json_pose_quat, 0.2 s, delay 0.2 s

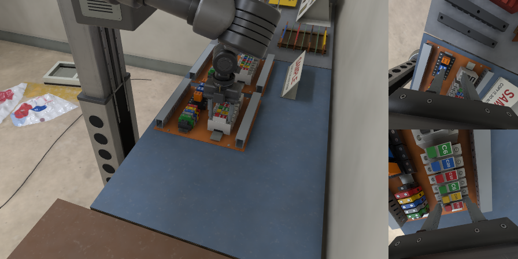R 360 -80 75, 0 0 -100, 100 -6 0, 56. L 301 461 172, 0 -1 -100, 99 13 0, 39. Base. Camera 504 -872 712, -21 72 -66, 96 29 1
{"right": {"position": [0.360, -0.080, 0.075], "rotation": [0.000, -0.727, -0.687, 0.001], "gripper": 0.056}, "left": {"position": [0.301, 0.461, 0.172], "rotation": [0.000, 0.660, 0.751, -0.004], "gripper": 0.039}, "base": [0.000, 0.000, 0.000]}

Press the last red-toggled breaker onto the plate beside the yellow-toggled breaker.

{"right": {"position": [0.360, -0.079, 0.176], "rotation": [0.000, -0.727, -0.687, 0.002], "gripper": 0.080}}
